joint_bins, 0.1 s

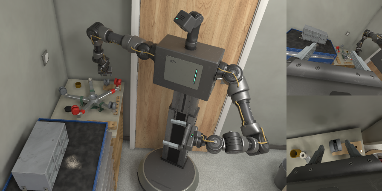R joints 16 98 -114 101 -21 -19 64, -117 -701 136, -47 -25 -84, -48 88 0, 67. L joints 45 38 -29 109 -53 21 -104, 518 86 482, 7 -100 -7, -97 -8 23, 110. Torso joints 927. Base. Camera 1289 293 1360, -70 -32 -64, -45 89 4

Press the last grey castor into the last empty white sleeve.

127 121 127 122 129 128 129 156 128 128 128 128 128 128 128 255 128 128 128 128
